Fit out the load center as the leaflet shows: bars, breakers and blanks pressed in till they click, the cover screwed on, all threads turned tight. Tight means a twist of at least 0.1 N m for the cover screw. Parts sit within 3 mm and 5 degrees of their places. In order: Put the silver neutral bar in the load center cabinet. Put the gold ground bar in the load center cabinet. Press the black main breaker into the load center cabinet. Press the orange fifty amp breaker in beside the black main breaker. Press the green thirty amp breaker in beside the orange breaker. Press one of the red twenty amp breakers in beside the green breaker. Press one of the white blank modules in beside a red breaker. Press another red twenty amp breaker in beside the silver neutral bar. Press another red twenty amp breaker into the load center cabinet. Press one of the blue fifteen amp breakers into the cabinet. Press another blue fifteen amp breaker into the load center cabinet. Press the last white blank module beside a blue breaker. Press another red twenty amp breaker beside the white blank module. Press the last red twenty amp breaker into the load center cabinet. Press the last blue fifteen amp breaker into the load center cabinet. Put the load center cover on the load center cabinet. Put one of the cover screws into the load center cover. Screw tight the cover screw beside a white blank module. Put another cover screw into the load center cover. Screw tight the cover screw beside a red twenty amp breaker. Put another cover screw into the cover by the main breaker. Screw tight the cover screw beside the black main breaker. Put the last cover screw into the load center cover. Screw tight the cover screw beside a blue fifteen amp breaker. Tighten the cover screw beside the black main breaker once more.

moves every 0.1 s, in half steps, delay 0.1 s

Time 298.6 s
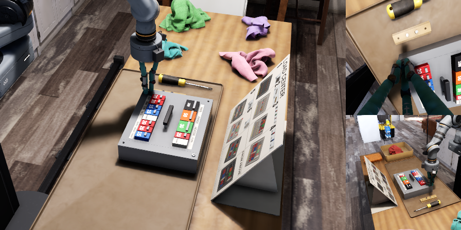C541 R486729549501600501598499519015e445613548

hold
hold
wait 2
R500502500500462502496
R500502500500430500500
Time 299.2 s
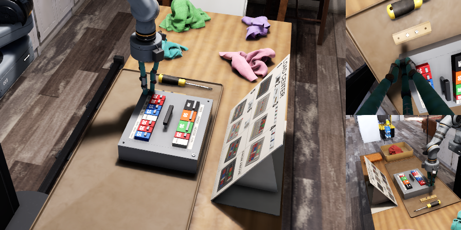C541 R486729549500600500597500522020e445613548

R502502500500446500500
hold
R502502500500496500500
hold
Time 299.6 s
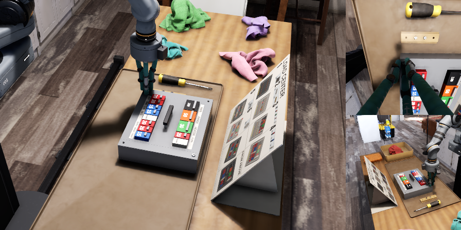C541 R486729549500600500586500551016e446612548

hold
hold
R502502500500500500492
R504502501500500500492
R504500501500502500485
